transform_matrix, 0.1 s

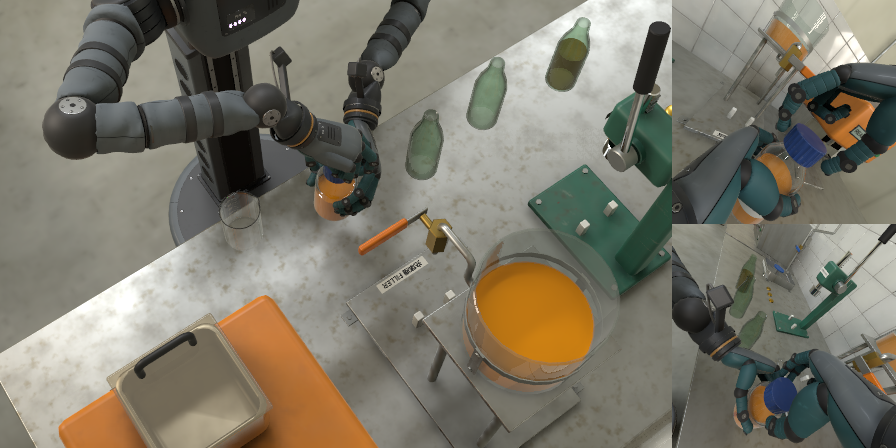R 385 -21 1023, 0 0 -100, 57 82 0, 57, tips 15 10 124, 24 83 125, 6 83 125, -10 40 66, -22 39 59. L 392 -43 958, 17 -96 -21, -98 -17 1, 48, tips 12 -10 123, 20 -73 125, 4 -74 126, -13 -78 122, -28 -81 109. Camera 948 -432 2271, -35 25 -90, 57 82 1
right matrix: -0.820 0.572 0.000 0.385 0.572 0.820 0.001 -0.021 0.000 0.001 -1.000 1.023; gripper: 0.057; thumb: 0.015 0.010 0.124; index: 0.024 0.083 0.125; middle: 0.006 0.083 0.125; ring: -0.010 0.040 0.066; little: -0.022 0.039 0.059
left matrix: 0.044 -0.985 0.167 0.392 -0.205 -0.172 -0.964 -0.043 0.978 0.009 -0.209 0.958; gripper: 0.048; thumb: 0.012 -0.010 0.123; index: 0.020 -0.073 0.125; middle: 0.004 -0.074 0.126; ring: -0.013 -0.078 0.122; little: -0.028 -0.081 0.109

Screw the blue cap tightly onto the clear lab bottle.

right matrix: -0.820 0.572 0.000 0.384 0.572 0.820 0.001 -0.021 0.000 0.001 -1.000 1.023; gripper: 0.056; thumb: 0.015 0.014 0.124; index: 0.024 0.080 0.125; middle: 0.006 0.080 0.125; ring: -0.010 0.040 0.065; little: -0.021 0.039 0.059
left matrix: 0.045 -0.985 0.167 0.392 -0.207 -0.172 -0.963 -0.042 0.977 0.009 -0.212 0.959; gripper: 0.033; thumb: 0.014 -0.043 0.119; index: 0.020 -0.054 0.121; middle: 0.004 -0.064 0.123; ring: -0.012 -0.074 0.121; little: -0.028 -0.078 0.109
